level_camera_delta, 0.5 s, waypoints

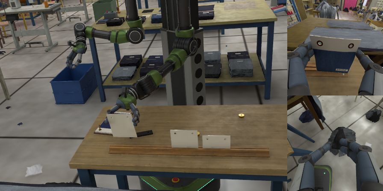R -504 637 1817, -47 74 -47, -70 0 71, 24, tips 0 -21 145, 12 20 147, -12 20 147. L -174 672 1166, -20 29 -94, -98 1 22, 104, tips 0 61 145, 12 -61 147, -12 -61 147. Base. Camera 1670, -5 44 90, 99 12 0

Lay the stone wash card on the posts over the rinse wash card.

R500500500500500500501t500500500i500500500m500500500 L487499535540503488498t500499500i500501500m500501500 B500500500
